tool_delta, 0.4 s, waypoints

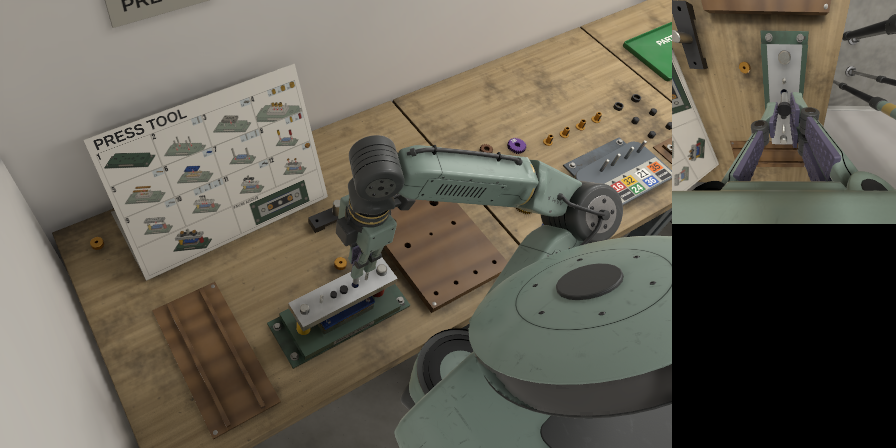R 97 887 544, 0 100 0, 52 0 -85, 15. Base. Camera 1931, 5 82 57, 100 -6 0

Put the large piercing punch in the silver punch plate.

R500500508500500500485 B500500500
